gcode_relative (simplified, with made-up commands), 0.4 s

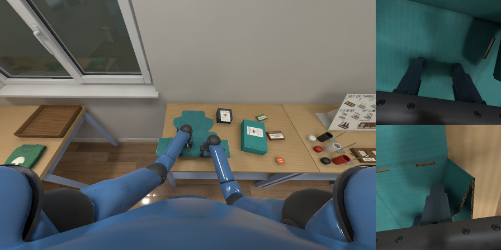R 449 -114 41, 9 13 -99, -100 2 -9, 0. L 518 10 15, 1 0 -100, 1 100 0, 50. Base. Head 0 55. Camera 100 1 890, 57 0 -82, 0 -100 0

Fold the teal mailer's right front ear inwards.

T1 G91 G1 X10.2 Y-13.9 Z6.4 A0.0 B0.0 C0.0 S0.1
T2 G91 G1 X0.0 Y0.0 Z0.0 A0.0 B0.0 C0.0 S49.9
